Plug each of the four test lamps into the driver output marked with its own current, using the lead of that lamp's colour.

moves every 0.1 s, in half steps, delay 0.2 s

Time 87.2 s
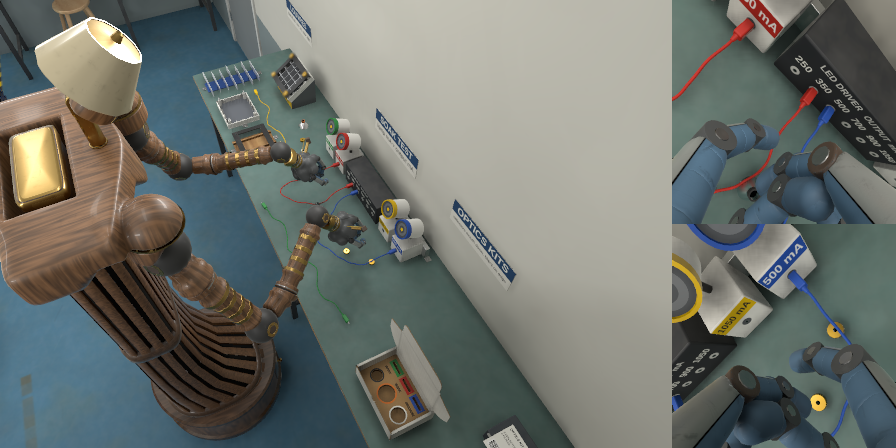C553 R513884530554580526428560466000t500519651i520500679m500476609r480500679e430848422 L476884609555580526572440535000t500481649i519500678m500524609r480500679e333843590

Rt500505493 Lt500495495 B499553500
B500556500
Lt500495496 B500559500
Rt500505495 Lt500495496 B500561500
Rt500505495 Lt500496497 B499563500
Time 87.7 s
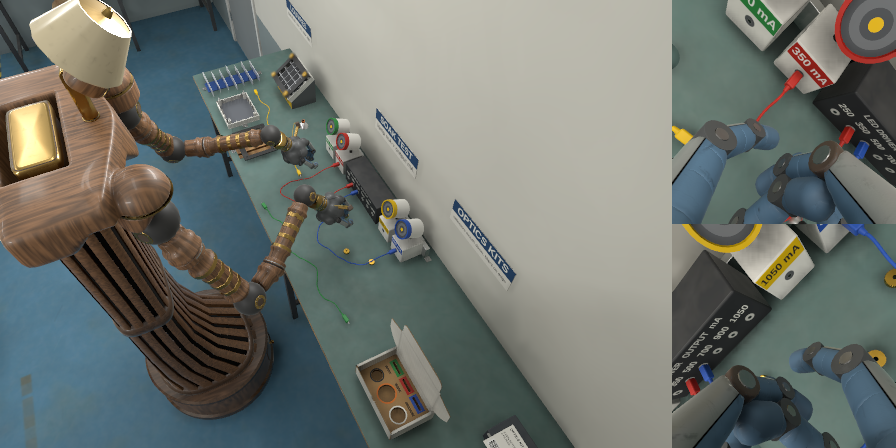C553 R499884558554580526428560466000t500519649i520500679m500476609r480500679e416848448 L462884637555580526572440535000t500481650i519500678m500524608r480500679e321843616

Rt500505496 Lt500495495 B499564500
Rt500505496 Lt500494492 B500565500
Rt500505496 B500566500
Rt500505495 B500567500
Rt500505492 Lt500495494 B500567500
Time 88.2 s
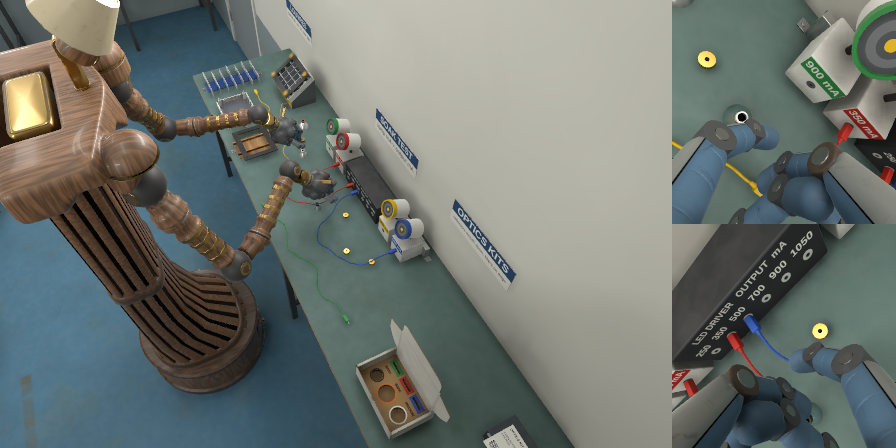C553 R484884591555580526428560466000t500519651i520500679m500476609r480500679e401848480 L447884670555580526572440535000t500481649i519500678m500524609r480500679e305843649

B500566499
Rt500505493 Lt500495495 B499565499
B499563500
Lt500495496 B500562500
Rt500505495 Lt500496496 B500560500
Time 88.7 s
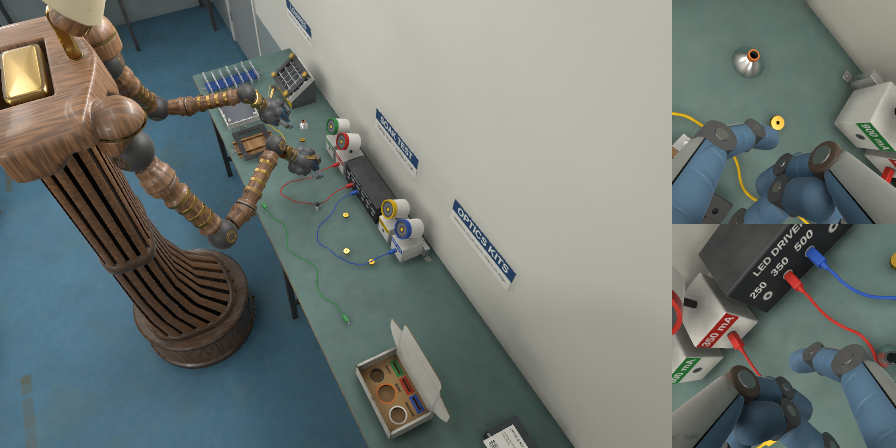C553 R469884620555580525428560466000t500519648i520500679m500476609r480500679e385848513 L433884699555580525572440534000t500481650i519500678m500524608r480500679e289843681

Rt500505495 Lt500496496 B500557500
Rt500505496 Lt500495495 B500553500
Rt500505496 Lt500494492 B500550500
Rt500505496 B499547500
Rt500505495 B499544500
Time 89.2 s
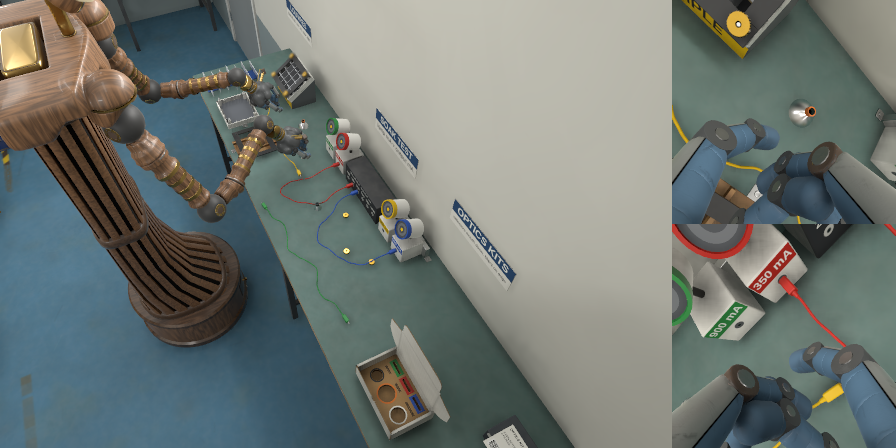C553 R456884649555580525428560466000t500519651i520500679m500476609r480500679e372848541 L419884728555580525572440535000t500481651i519500678m500524609r480500679e276843709

Rt500505492 B500539500
B500534500
Rt500505493 Lt500495495 B500530500
B500525499
Lt500495496 B500520499
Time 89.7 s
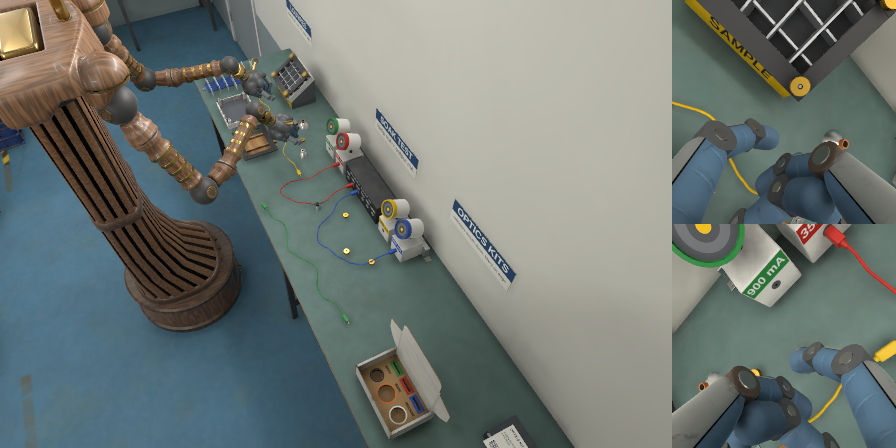C553 R446884670555580525428560466000t500519648i520500679m500476609r480500679e363848559 L409884749555580525572440534000t500481649i519500678m500524608r480500679e267843728

Rt500505495 Lt500496496 B500514500
Rt500505495 Lt500496497 B500509500
Rt500505496 Lt500495495 B500504500
Rt500505496 Lt500494492
Rt500505496
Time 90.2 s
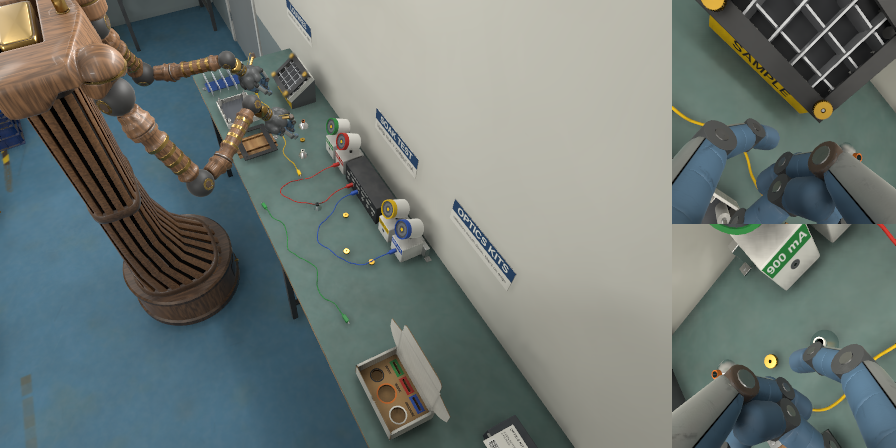C553 R443884676555580525428560466000t500519650i520500679m500476609r480500679e359848566 L406884755555580525572440534000t500482651i519500678m500524609r480500679e264843734

Rt500505495
Rt500505492
hold
Rt500505493 Lt500495495
hold
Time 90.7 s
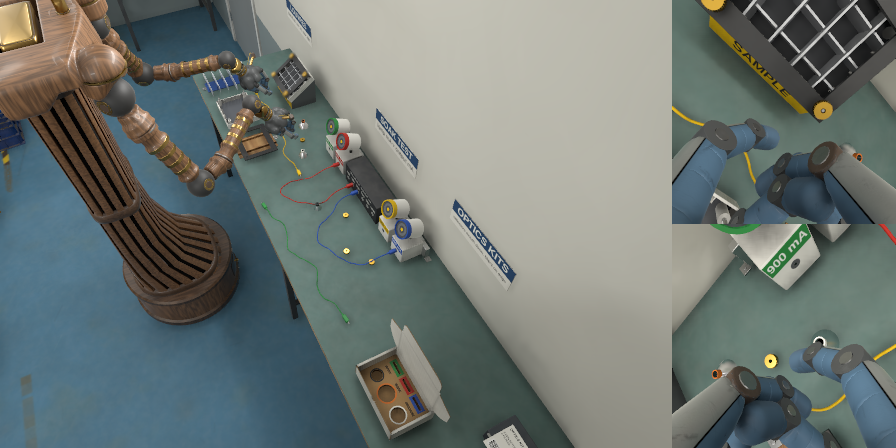C553 R443884676555580525428560466000t500519649i520500679m500476609r480500679e360848566 L406884755555580525572440534000t500481649i519500678m500524609r480500679e264843734

Lt500496496
Rt500505495 Lt500496496
Rt500505495 Lt500495497
R499498496500502500500t500505496 L496498499500498500500t500495496
R498500493500506502500t500505496 L496498501498494501500t500494492
R496500491501514504500t500505496 L491500504495486503500t500495492
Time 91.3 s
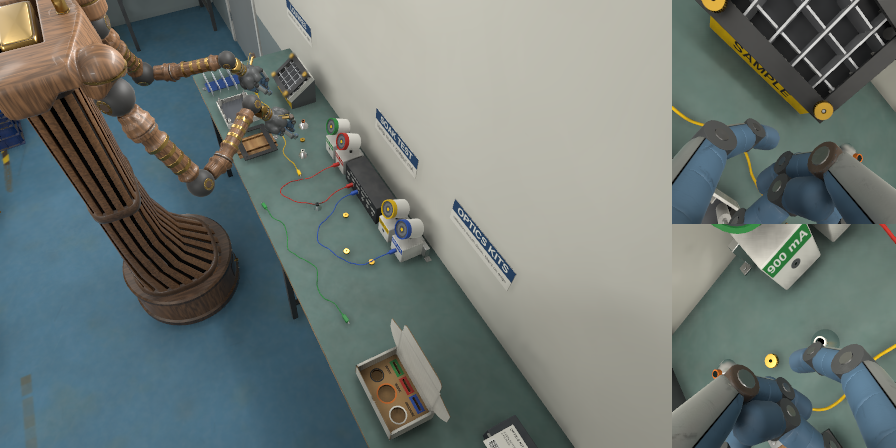C553 R443884676555580525427560467000t500519650i520500679m500476609r480500679e360848566 L406884755555580526572440535000t500481652i519500678m500524609r480500679e264844734

R495500486500522506500t500505495 L487502509495478505500
R494502482498528508500t500505492 L485502511494472507500t500495494
R495502478498532510500 L482502514494468507500
R495502478498536508500t500505493 L482502514494466507500t500495495
R493504478499536506500 L482502514494466507500t500495496
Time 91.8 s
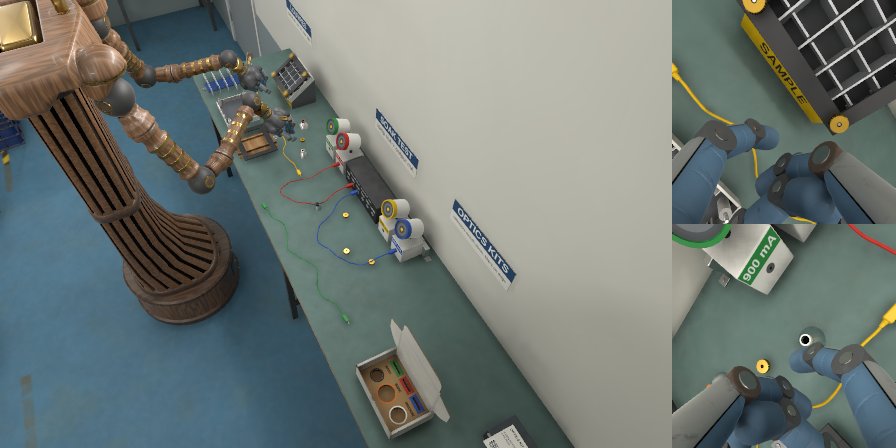C553 R442885671553584511417554486000t500519648i520500679m500476609r480500679e361848570 L402885759543584533563446555000t500481649i519500678m500524608r480500679e268845731

R493504480499536504500 L480502513497466505500
R493502478497536503500t500505495 L480502513499466506500t500496496
R493504478496536501500t500505495 L482502514499464504500t500496496
R495504478498536501500t500505496 L484504514499464504500t500495495
R495504478498534500500t500505496 L482504514501466502500t500494493
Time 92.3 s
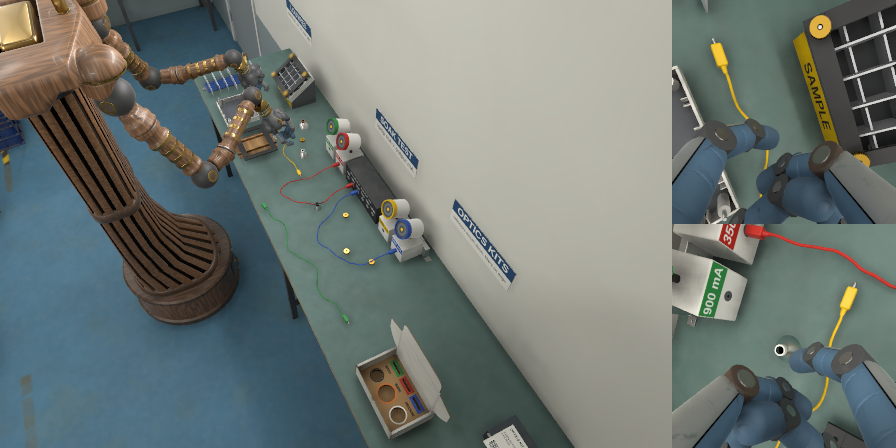C553 R440887665551586491416552515000t500519650i520500679m500476609r480500679e363847576 L396887764527587541544451575000t500482651i519500678m500524609r480500679e275846728

R495502478497534497500t500505496 L482502516503466503500t500494492
R495504478495536497500t500505495 L482504516503464503500
R495504478495536495500t500505492 L482504514504464501500
R495506478496534493500 L482504514506466500500
R493506480496534493500t500505493 L482504514506466500500t500495495
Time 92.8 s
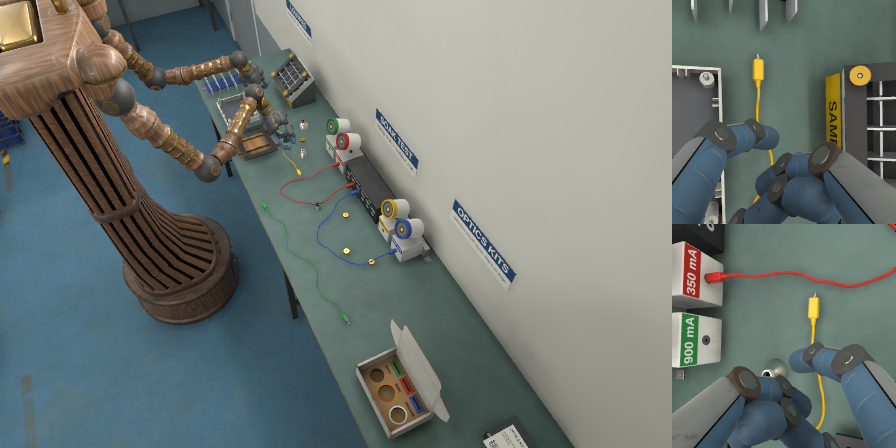C553 R439888659548584474425555538000t500519650i520500679m500476609r480500679e365845583 L392888768512587548520450584000t500481649i519500678m500524609r480500679e281845727

R495508480498534493500 L482506512506466501500
R496512483499534496500 L485510511504466501500t500496496
R500516484499534498500t500505495 L489518510502466500500t500496496
R499522487500534500500t500505495 L491522510500466500500t500496497
R499526489500534500500t500505496 L492524508498466500500t500495496
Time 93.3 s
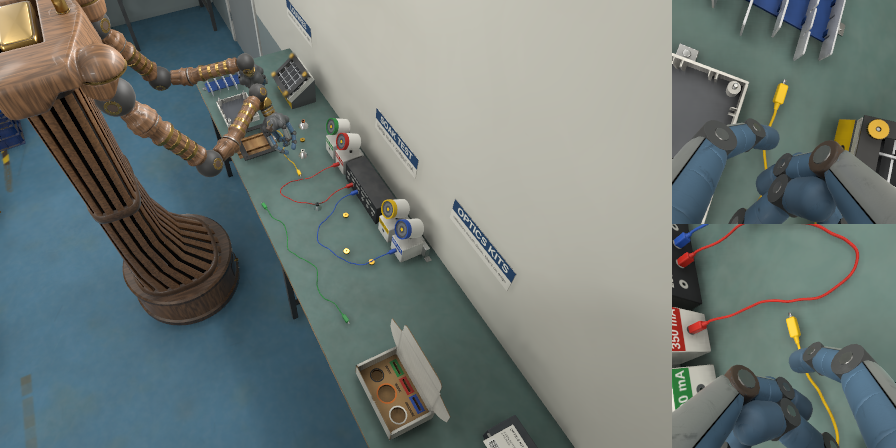C553 R438892654540581456446559560000t500519649i520500679m500476609r480500679e366843589 L387892773493585553489447584000t500481651i519500678m500524609r480500679e287844727

R499526489500534500500t500505496 L492524506498466500500t500494492
R499524489500532500500t500505496 L493522504500470500500
R498522491498528500500t500505495 L495520505500474500500
R500514494498520500500t500505492 L495514503500480500500
R500508494500512500500 L496508501500488500500
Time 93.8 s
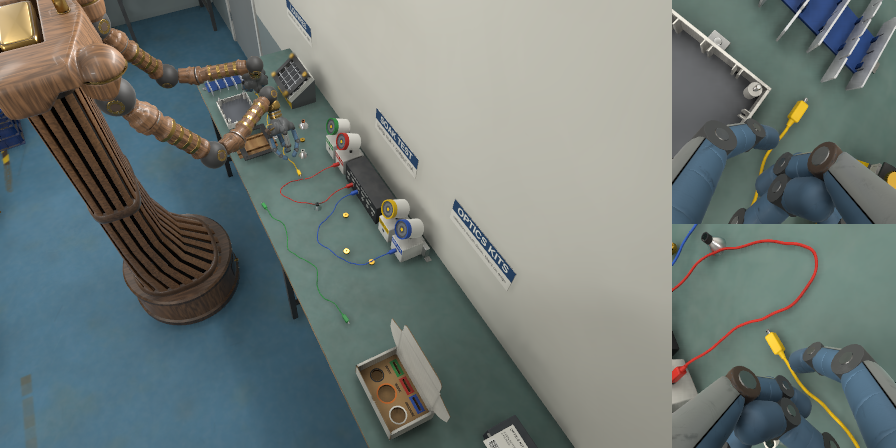C553 R438899651526580446465560572000t500519651i520500679m500477609r480500679e370839597 L385898775480585548467448579000t500481649i519500678m500524609r480500679e296841727

R497504495500506500500t500505493 L498502500500494500500t500495495
Lt500495496
hold
Rt500505495 Lt500496496
Rt500505495 Lt500496496
R506504493t500505496 L499504506t500495495
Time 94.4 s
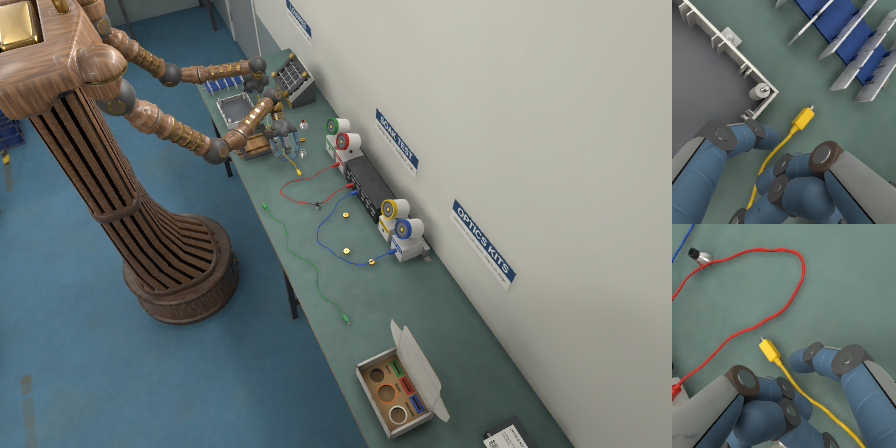C553 R438900651523580444470561574000t500519649i520500679m500476609r480500679e370838599 L385900775476585547462448576000t500481651i519500678m500524608r480500679e298840728

R513512489t500505496 L498512514t500494493
R523524483502498499500t500505496 L499524527500498500500t500494492
R530536479t500505495 L499534537
R530540479502498500500t500505492 L499538535500498498500
R523538483 L499538527500498498500
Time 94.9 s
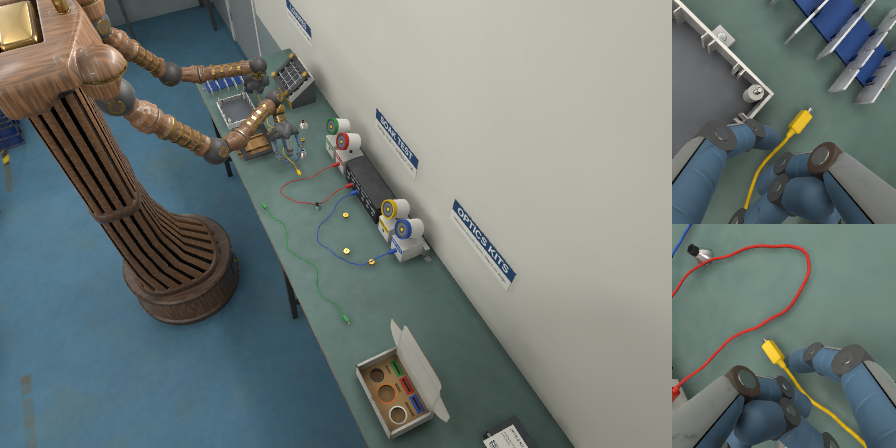C553 R442904648523580445469560574000t500519651i520500679m500476609r480500679e371838598 L385904780476585546462448576000t500481649i519500678m500524609r480500679e299839729

R511530490t500505493 L498530516t500495495
R501522496500498498500 L497520505
R499512498 L497512497t500496496
R499508498t500505495 L499506496t500496496
Rt500505495 L499502498t500496496i501500501
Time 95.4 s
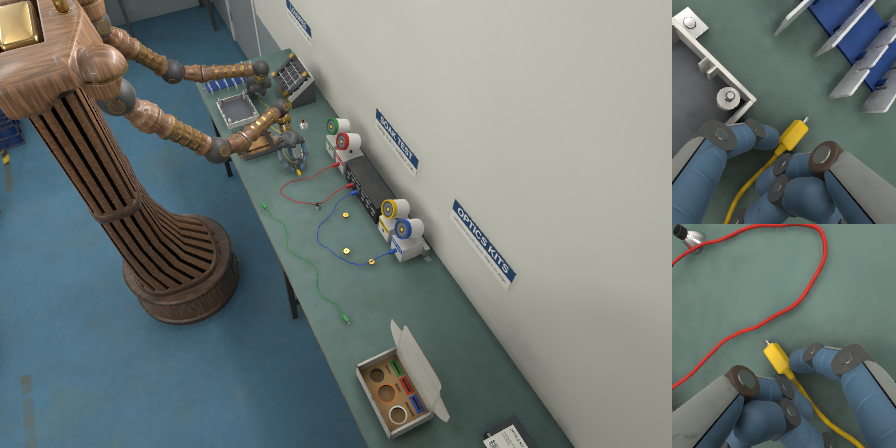C553 R446913646524580445468560573000t500519649i520500679m500476609r480500679e372837599 L385913786476585546461448576000t500481650i519500678m500524608r480500679e301838730

Rt500505496 Lr500498501
Rt500505496i499501500r500501499 Lt500494492i502499502r500497500
Rt500505496r500502499 Li503499502r500496500
Rr500503499 Li492499499r508496499
Rt500505492i500502501r500503500 Li484499491r516498491
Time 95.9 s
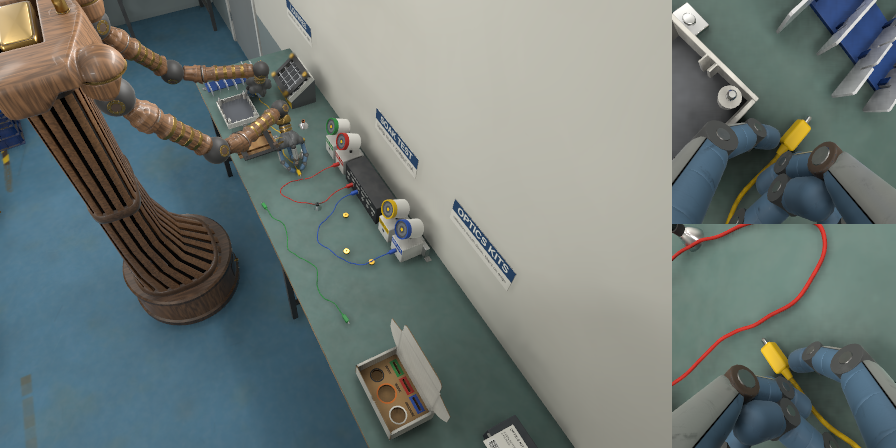C553 R446914646524580445468560573000t500519651i519499679m500476609r480500678e372837599 L385913785476585546460448576000t500481648i519500679m500524609r481500679e301838730

Ri500503501r500503501 Lr516499491
Lt500495495i489500492r512499492
Lt500495496
hold
Lt500495496
Lt500496496
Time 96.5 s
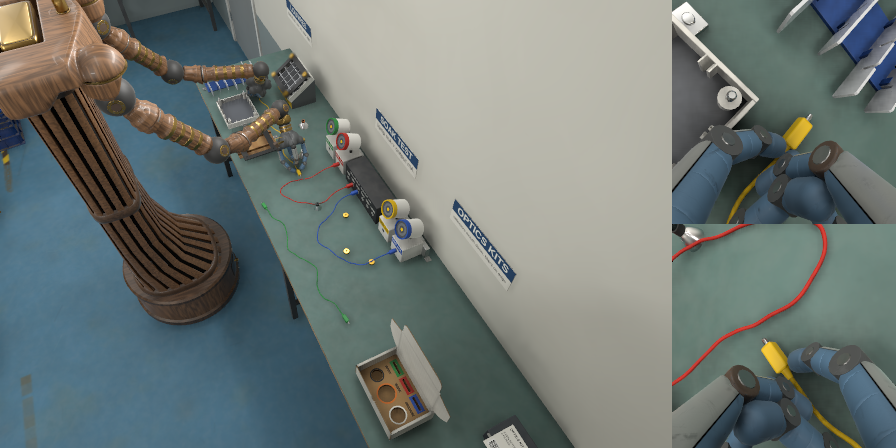C553 R446913646524580445469560573000t500519648i519499679m500476609r481501679e372837599 L385914786476585546461448576000t500481650i511500675m500524608r490499675e301838730

Lt500495495
Lt500495493
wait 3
Rt500505493i493500499r508499499
Rt500505494i483500491r516499491
Ri484501491
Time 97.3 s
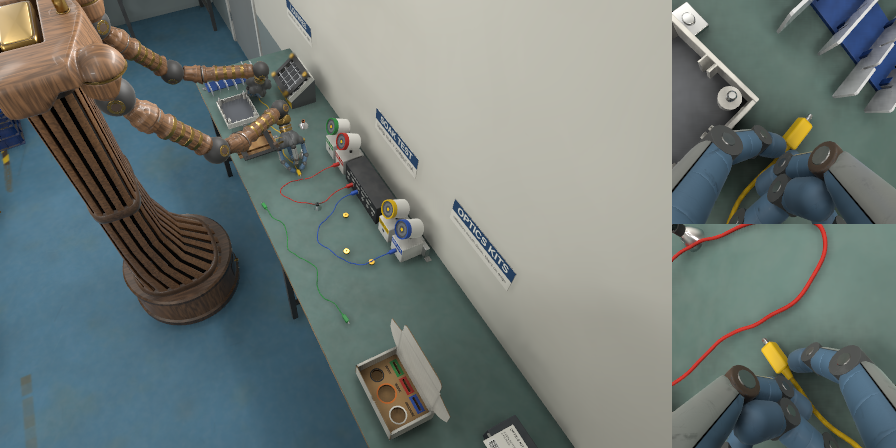C553 R446913646524580445469560573000t500519648i519499679m500476609r482501679e372837599 L385914786476585546461448576000t500481649i511500675m500524608r490499675e301838730

Rt500505495r511500492
Rt500505495
Rt500505496
Ri492500495
Rt500505496
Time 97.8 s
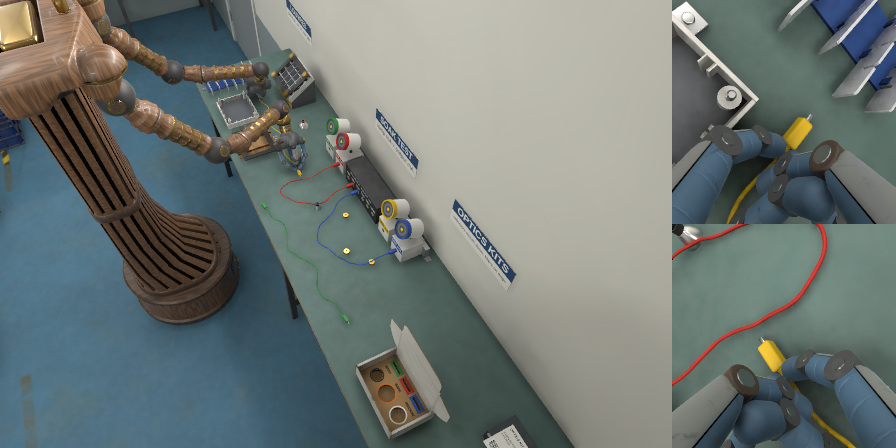C553 R446914646524580445468560574000t500519650i511500676m500475609r490500675e372837599 L385914786476585546461448576000t500481649i511500675m500524609r490499675e301838729

Rt500505496
Rt500505497
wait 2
R499494498 L499492496
R498486500 L499486496
R499472498502498500500 L500472492500502500500
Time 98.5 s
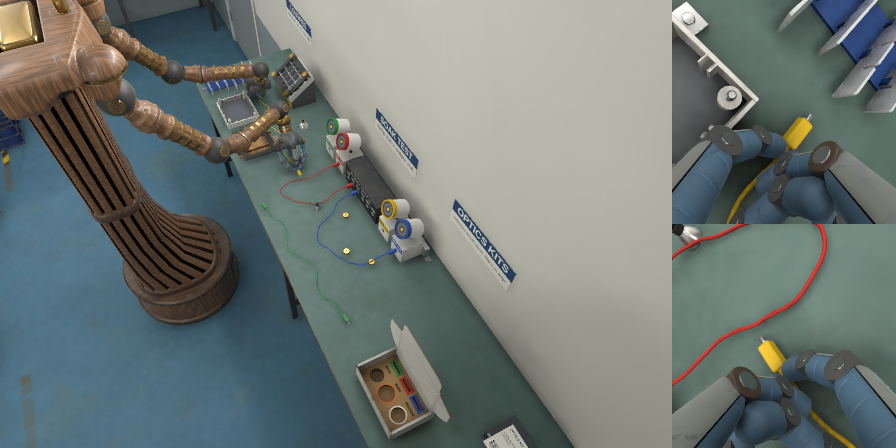C553 R446914646524580445468560574000t500519652i511500676m500477609r490500675e372837599 L385914785476585546461448576000t500481649i511500675m500524608r490499675e301838729

R499458498502496500500 L503458486500504500500
R502444492502490500500 L510442478500510500500
R505430487502484500500 L512430470500516500500
R509420482500480500500 L516420461500520500500
R509416480500476500500 L520414455502524500500e496496509
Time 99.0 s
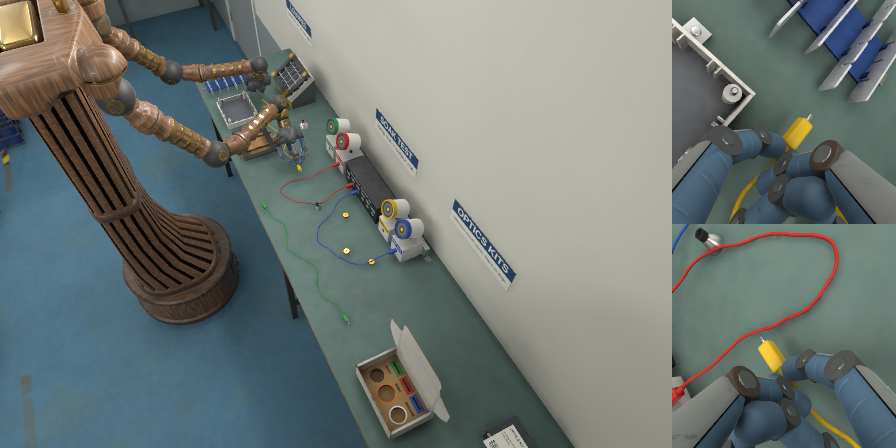C553 R447901645528581449463558572000t500519653i511500676m500476609r490500675e371840593 L387901781480586548466448579000t500481649i510500675m500524609r490499675e298839729

R510414478500474500500 L520414454502526500500
R510414478498474500500 L520414454502526500500
R510414478498474500500e499504479 L520414454501526502500
R510414478498474500500e480512497 L522414454503526503500
R509422480496478499500e475514508 L519422459504522501500
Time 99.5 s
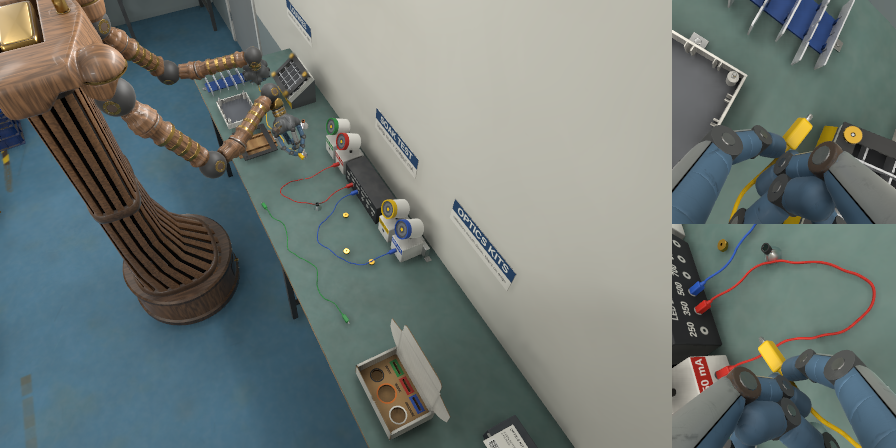C553 R451875640540582459445558560000t500519652i511500676m500477609r490500675e369842583 L394875768494585553489447584000t500481649i510500675m500524609r490499675e296839731

R506434483497482497500e481508510 L515434465504520501500
R505452487497486497500e490504506 L510454476504514501500
R504470493497490497500e497500505 L506470485502508500500
R501488496498496500500 L502486492
hold
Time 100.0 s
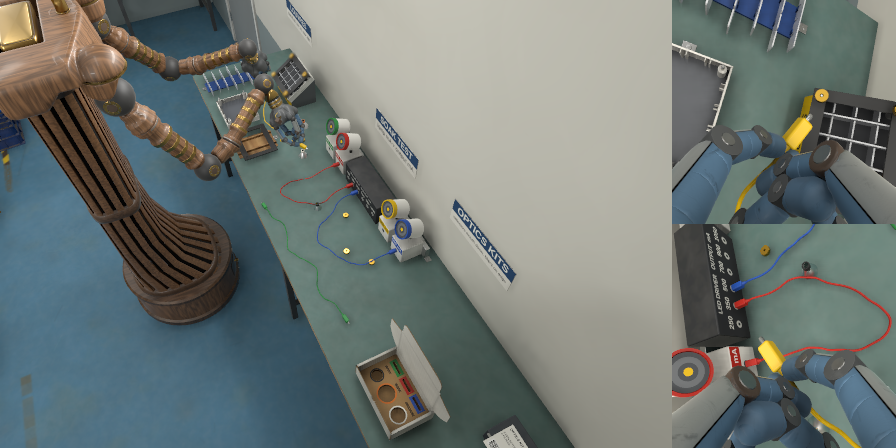C553 R452862637547580463438559551000t500519653i511500676m500476609r490500675e364845584 L398862761501583556500444583000t500481650i510500675m500525608r490499675e298836734

hold
R499498498 L499498498
hold
B500498500
B500493500
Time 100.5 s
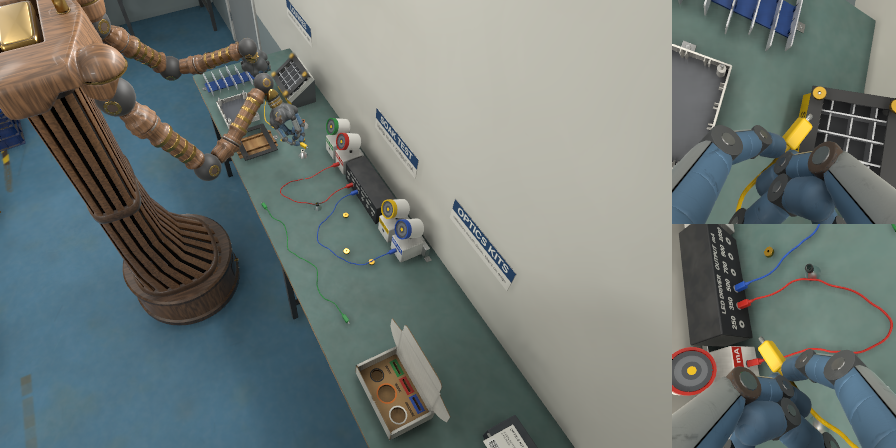C553 R453862637547580463437560550000t500519652i511500676m500477609r490500675e364845584 L398862761501583556501444583000t500481649i510500675m500524609r490499675e299836734

B500487500
B500480500
B500473500
B500467500
B501461500
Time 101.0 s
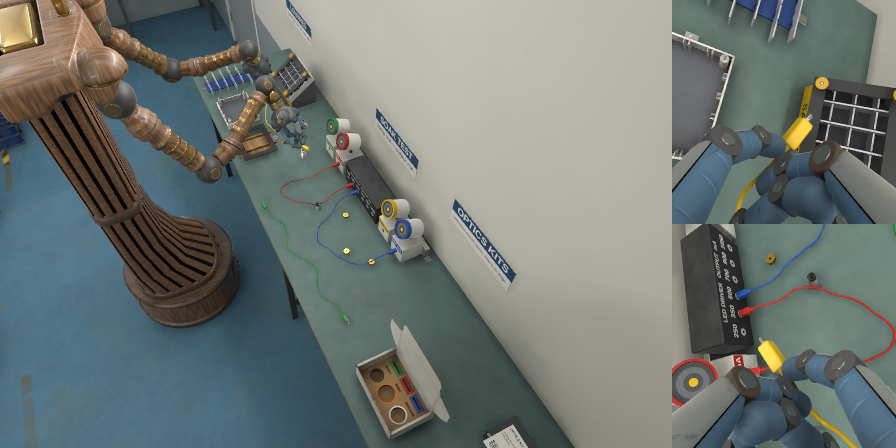C553 R456861629547580463438560550000t500519653i511500676m500476609r490500675e367845576 L401862754501583555500445583000t500481649i510500675m500525608r490499675e303836726

B501456500
B500451500
B500447500
B500442500
B500438500
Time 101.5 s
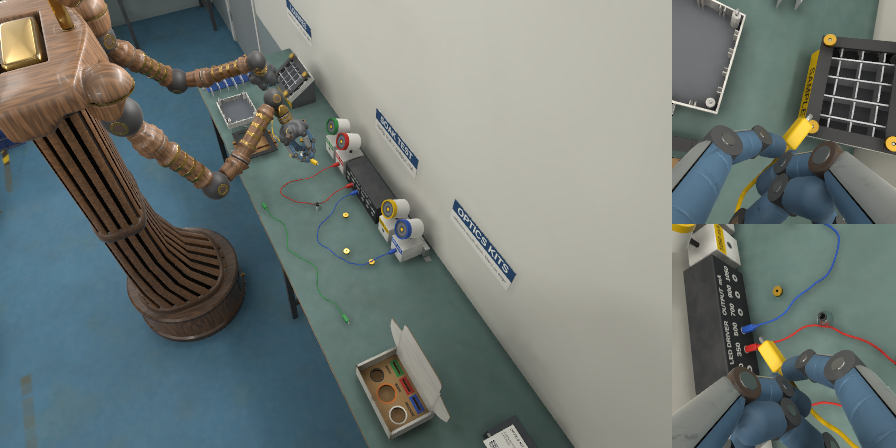C553 R467862606547580463438560550000t500519652i511500676m500477609r490500675e378845553 L412862731501583555501445583000t500481649i510500675m500524609r490499675e313836704

B501435500
B501434499
B500432499
L498498500 B500430500
B501429500
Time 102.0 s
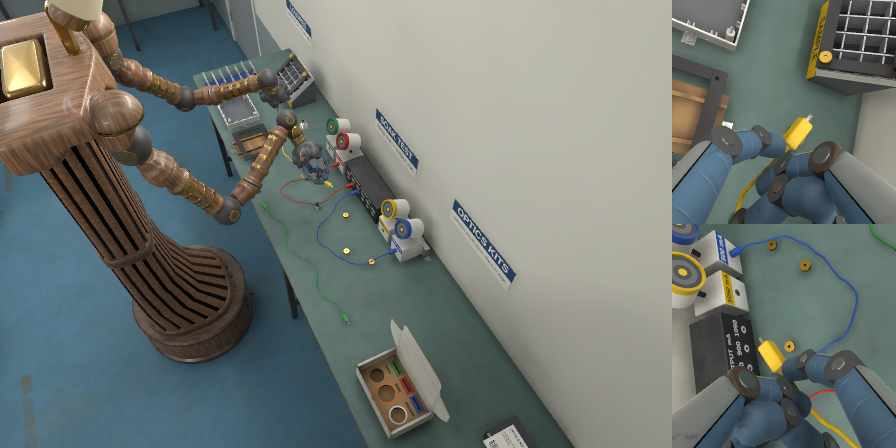C553 R485862570547580463438560551000t500519653i511500676m500476609r490500675e394845521 L430862695501583556501444583000t500481649i510500675m500524609r490499675e329836671

B501430500
B500431500
B500432500
B500433499
B501436500
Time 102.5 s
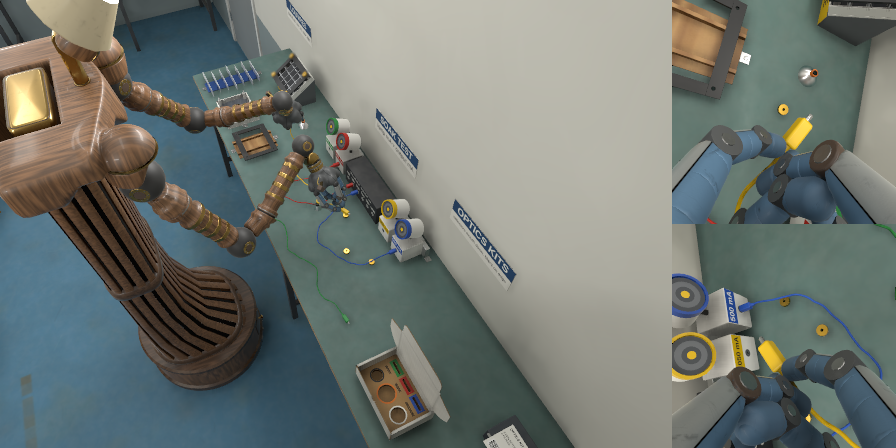C553 R501862535547580463438559551000t500519652i511500676m500477609r490500675e411845486 L447862660501583556501444583000t500481650i510500675m500525609r490499675e346836636

B501440500
B500443500
B500447500
B500452500
B500458499
